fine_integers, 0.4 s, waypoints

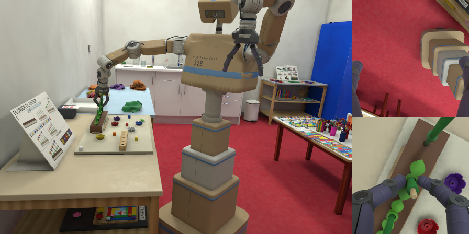R 365 -655 132, -10 -33 -94, -96 28 1, 14, tips 0 -14 146, 0 17 147. L 417 379 475, 0 0 -100, 0 -100 0, 126, tips 0 75 146, 0 -74 147. Base. Camera 1336 860 562, -73 -63 -27, -67 74 5
36549,-65530,13202,17105,-22720,2942,1361,0,-1368,14632,0,1653,14731,41665,37922,47485,-31412,4,37,12610,0,7455,14602,0,-7408,14653,0,0,0

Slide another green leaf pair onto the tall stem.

36534,-65590,11791,17129,-22745,2997,2,0,-918,14480,0,951,14523,41608,37910,47490,-31420,1,24,12610,0,7455,14602,0,-7408,14654,-24,-17,-5
